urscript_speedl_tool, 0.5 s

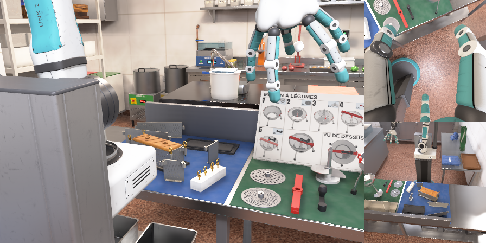R 208 79 592, 36 90 23, -11 28 -95, 158, tips 0 -90 147, 85 -28 147, 53 73 147, -53 73 147, -85 -28 147. Base. Camera 552, -1 29 96, 100 2 0

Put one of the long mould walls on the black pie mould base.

speedl(in_tool([-0.005, -0.010, 0.001, -0.01, 0.00, 0.00]), a=5)
rq_move(0)
set_thumb([0.000, 0.000, 0.000])
set_index([0.000, 0.000, 0.000])
set_middle([0.000, 0.000, 0.000])
set_ring([0.000, 0.000, 0.000])
set_little([0.000, 0.000, 0.000])
set_base([0.178, 0.122, -0.001])
